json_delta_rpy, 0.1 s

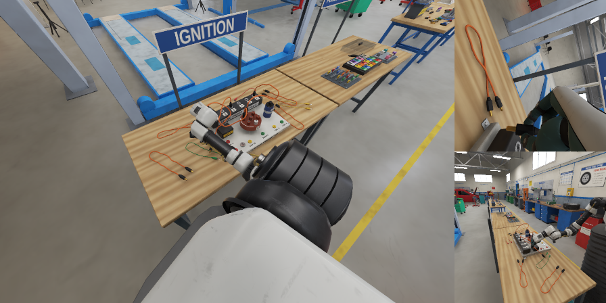R 529 -475 159, 18 -53 -83, 98 1 20, 3, tips 12 33 124, 17 57 125, 7 45 63, -10 43 55, -22 42 51. Base. Head -52 55. Camera 36 -62 736, 35 -45 -82, -79 -61 0

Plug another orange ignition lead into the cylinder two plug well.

{"arm": {"position": {"x": 0.5, "y": -25.2, "z": 2.4}, "rotation": {"roll": -3.6, "pitch": 1.1, "yaw": 0.1}, "grip": 0.00, "thumb": {"thumb_x": 0.2, "thumb_y": -3.8, "thumb_z": 2.9}, "index": {"index_x": -0.5, "index_y": 3.1, "index_z": 2.9}}}
